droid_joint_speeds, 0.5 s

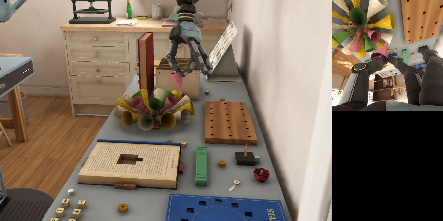R joints -5 43 2 75 -24 71 41, 834 -23 1036, -8 -37 -92, 91 -41 9, 0, tips 0 -12 176, 30 96 175, 0 8 178, -30 104 173. Torso joints 488. Base. Camera 831 -1223 1379, -4 92 -38, 100 4 0

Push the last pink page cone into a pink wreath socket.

[-0.34, -0.14, -0.29, 0.35, 0.31, -0.05, 1.52, 1.00, 0.000, 0.000, 0.000, 0.000, 0.000, 0.000, 0.000, 0.000, 0.000, 0.000, 0.000, 0.000, 0.000, 0.000, 0.000, 0.000]
